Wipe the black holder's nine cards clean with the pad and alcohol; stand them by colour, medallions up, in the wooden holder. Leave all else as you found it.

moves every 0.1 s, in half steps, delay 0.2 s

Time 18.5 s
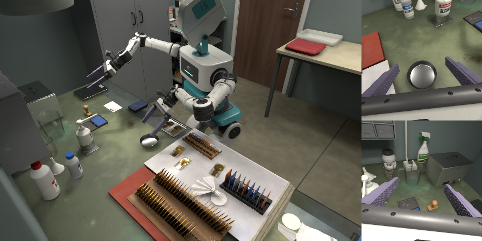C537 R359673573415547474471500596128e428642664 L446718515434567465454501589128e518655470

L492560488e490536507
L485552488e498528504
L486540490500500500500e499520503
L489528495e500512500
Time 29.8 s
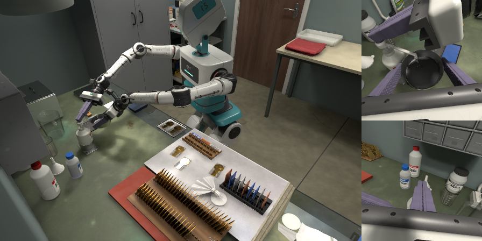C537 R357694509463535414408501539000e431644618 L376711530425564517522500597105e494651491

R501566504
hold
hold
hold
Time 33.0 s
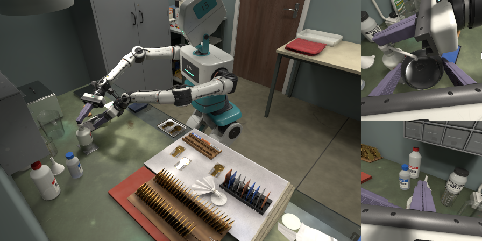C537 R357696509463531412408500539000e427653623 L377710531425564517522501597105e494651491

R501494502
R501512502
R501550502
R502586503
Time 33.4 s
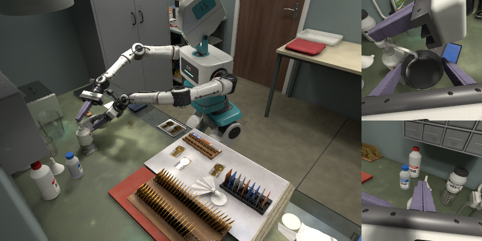C537 R357693509463535414408501539000e429647622 L376712530426565517523500597105e494651491

R501582504
R495508496500500500500 L496506498
R495512496
hold
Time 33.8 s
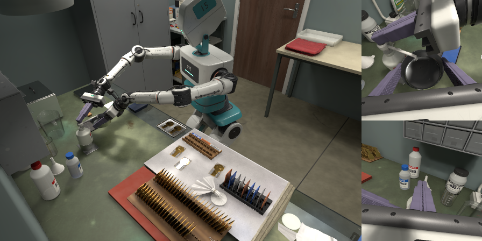C537 R357695509463531413408500539000e428651623 L377711530425564517522501597105e494651491

hold
hold
hold
hold
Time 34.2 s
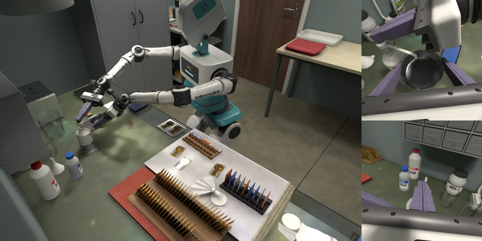C537 R357694509463531412408500539000e427651624 L377711530425564517523501597105e494651491

hold
hold
hold
hold
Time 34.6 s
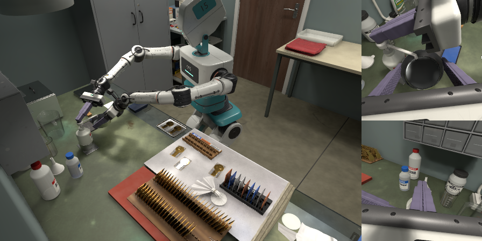C537 R357694509463531412408500539000e427651623 L377711530425564517522501597105e494651491

hold
hold
hold
hold
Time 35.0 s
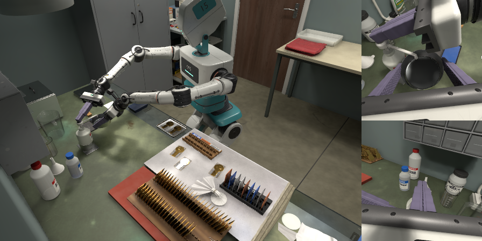C537 R357694509463531412408500539000e427651623 L377711530425564517522501597105e494651491

hold
hold
hold
R499510498
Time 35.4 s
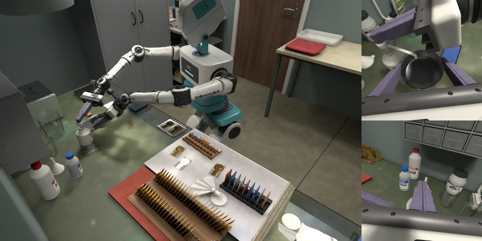C537 R357694509463531412408500539000e427651623 L377711530425564517522501597105e494651491

R500504500
R500520500503500498500
R500540500
R501554502
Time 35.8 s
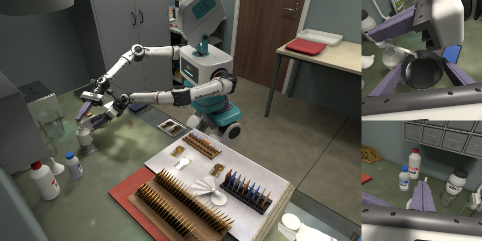C537 R357693509463531413408500539000e428650624 L376711530426565517523500597105e494651491

R501564502
R501562502
R501554502
R500536500
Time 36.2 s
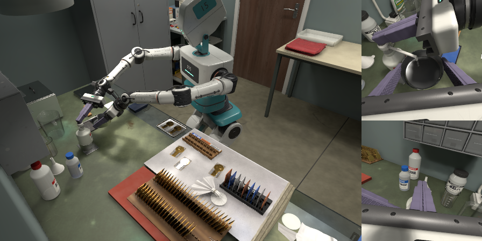C537 R357696509462528412408500539000e427654624 L377711530425564517522501597105e494651491

R500518500
R500506500
R500502500
R500518500
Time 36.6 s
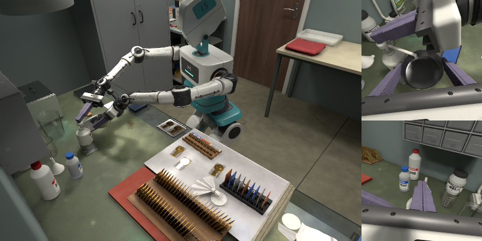C537 R357694509463530412408501539000e427653624 L377711530425564517522500597105e494651491

R500540500
R501554502
R501562502
R501562502
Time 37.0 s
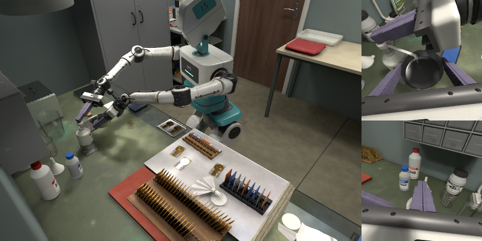C537 R357694509463530412408500539000e427652624 L377711530425564517522501597105e494651491

R501554502
R501536502
R500518500
R500506500
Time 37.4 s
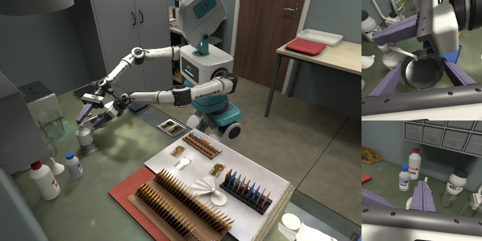C537 R357695509462528412408500539000e427655625 L377711530425564517522501597105e494651491

R500502500
R500520500
R500540500
R501554502
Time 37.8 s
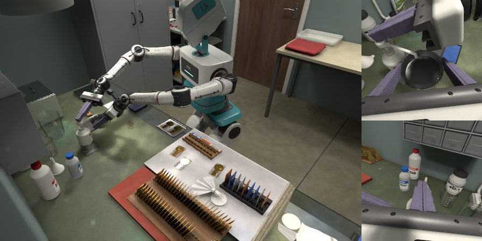C537 R357693509463531412408501539000e427650624 L376711530426565517523500597105e494651491

R501562502
R501560502
R501554502
R501536502
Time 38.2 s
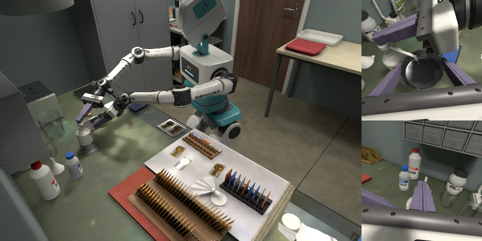C537 R357696509462528412408500539000e427654624 L377711530425564517522501597105e494651491

R500520500
R500506500
R500498500
R500500500
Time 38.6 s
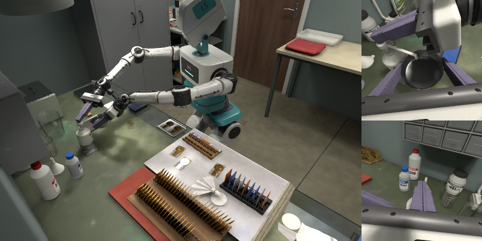C537 R357694509463530412408500539000e427653625 L377711530425564517523500597105e494651491

hold
hold
hold
hold
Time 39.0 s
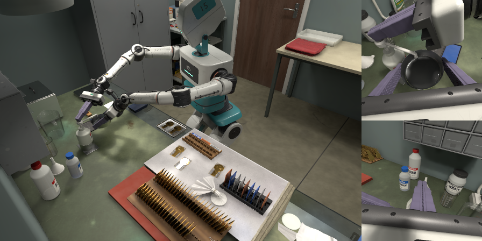C537 R357693509463532413408501539000e428649623 L376711530426565517522500597105e494651491

R501524502
R501542502
R501556502
R501564502
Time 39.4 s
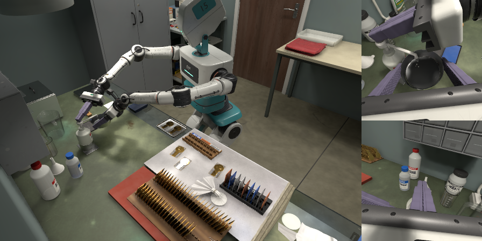C537 R357694509463531413408500539000e428650623 L376711530425565517522500597105e494651491

R501560502
R501554502
R501536502
R500518500
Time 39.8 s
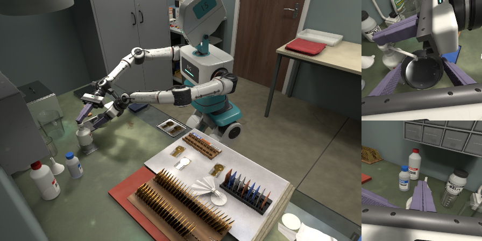C537 R357696509462528412408500539000e427655625 L377711530425564517522501597105e494651491

R500506500
R500500500
R500518500
R500540500
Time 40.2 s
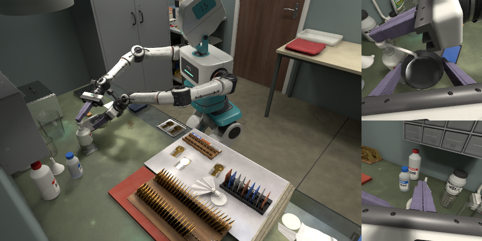C537 R357693509463531412408501539000e427651624 L376711530426565517523500597105e494651491

R501554502
R501564502
R501560502
R501554502
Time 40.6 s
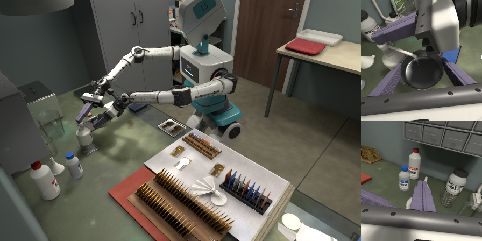C537 R357695509463529412408500539000e427653624 L377711530425564517522501597105e494651491

R501538502
R500518500
R500506500
R500500500
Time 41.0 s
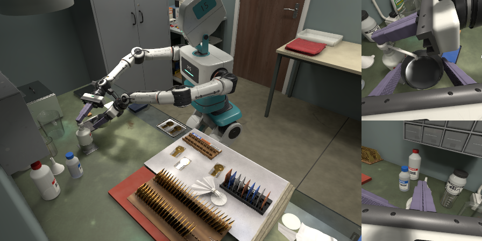C537 R357695509463529412408500539000e427655625 L377711530425564517522501597105e494651491

R500518500
R500540500
R501554502
R501564502
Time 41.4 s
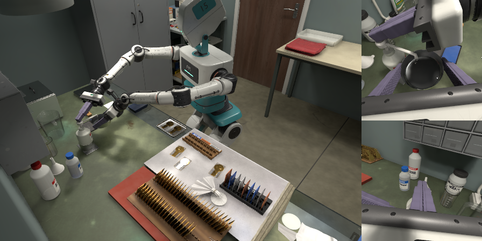C537 R357694509463531412408500539000e427650624 L376711530425564517522500597105e494651491

R501560502
R501554502
R501538502
R500518500
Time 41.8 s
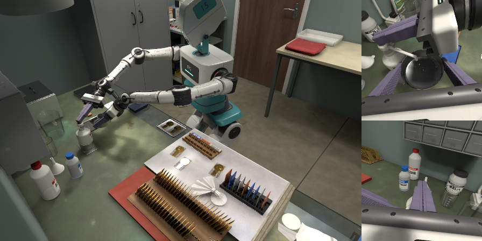C537 R357696509462528412408500539000e427655625 L377711530425564517522501597105e494651491

R500506500
R500498500
R500500500
hold
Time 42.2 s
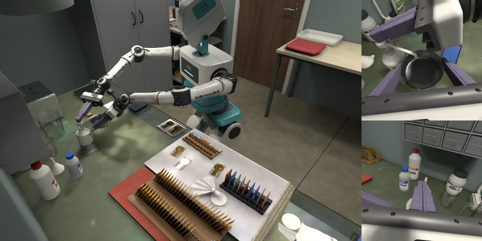C537 R357693509463530412408501539000e427652624 L376711530426565517523500597105e494651491

hold
hold
hold
hold
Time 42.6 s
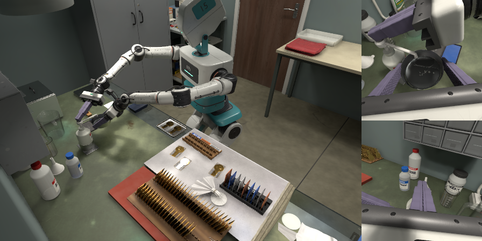C537 R357693509463532413408501539000e428649623 L376711530426565517522500597105e494651491

hold
hold
hold
hold
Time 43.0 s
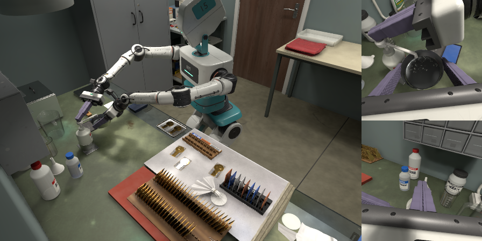C537 R357693509463532413408501539000e428649623 L376711530426565517522500597105e494651491

hold
hold
hold
hold
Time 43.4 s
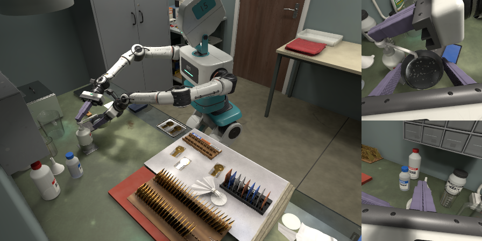C537 R357693509463532413408500539000e428649623 L376711530426565517522500597105e494651491

hold
hold
hold
R489496519503508501500
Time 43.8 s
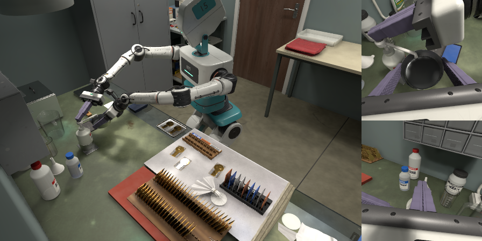C537 R357693509463532413408500539000e428649623 L376711530426565517522500597105e494651491

R473486542505518504500
R454478571507528507500 L511500502
R449476589508534509500 L527500504
R448484602509538511500 L549498508
